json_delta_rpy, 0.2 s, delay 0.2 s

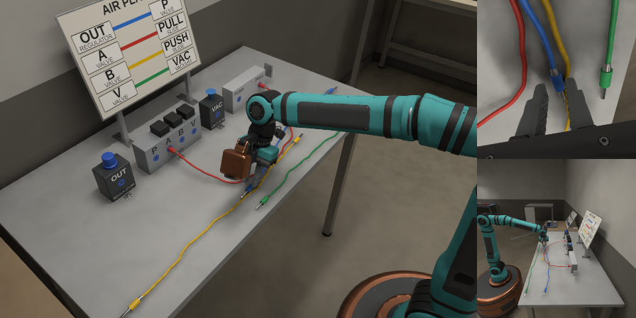R 633 127 895, -3 31 -95, -100 -8 0, 21. Camera 174 725 1697, 47 -55 -69, -77 -64 -1

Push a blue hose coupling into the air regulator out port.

{"arm": {"position": {"x": 7.0, "y": 0.4, "z": -0.6}}}
